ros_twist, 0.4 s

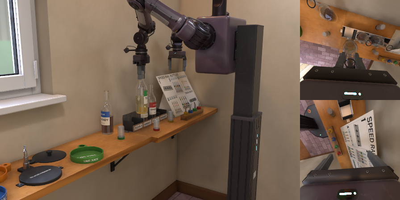R 455 -310 313, 0 0 -100, 99 -17 0, 110. L 435 139 304, 0 0 -100, 15 -99 0, 30. Base. Camera -502 1476 496, 54 -82 -19, -84 -55 0

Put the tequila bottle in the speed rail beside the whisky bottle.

right_twist: {linear: {x: 0.000, y: -0.001, z: 0.000}, angular: {x: 0.00, y: 0.00, z: 0.00}}
right_gripper: {position: 0.110}
left_twist: {linear: {x: 0.096, y: 0.053, z: 0.010}, angular: {x: -0.01, y: 0.02, z: -1.33}}
left_gripper: {position: 0.000}
cmd_vel: {linear: {x: 0.000, y: 0.000}, angular: {z: 0.000}}
